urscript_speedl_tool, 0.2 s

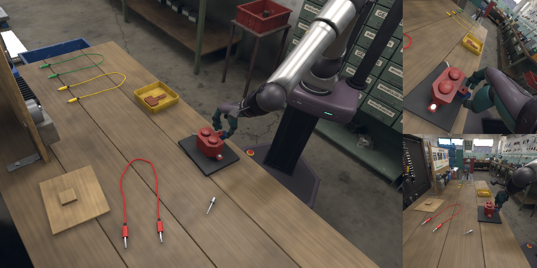R 134 665 687, -6 100 -4, -62 -1 79, 30, tips 15 24 124, 24 69 125, 6 69 125, -10 41 65, -22 39 58. Base. Camera 741, 7 71 71, 100 -9 0

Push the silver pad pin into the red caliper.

speedl(in_tool([0.018, -0.004, -0.087, 0.05, 0.16, -0.18]), a=5)
rq_move(176)
set_thumb([0.000, 0.000, 0.000])
set_index([0.000, 0.000, 0.000])
set_middle([0.000, 0.000, 0.000])
set_ring([0.000, 0.000, 0.005])
set_little([0.004, 0.000, 0.007])
set_base([0.000, 0.000, 0.00])
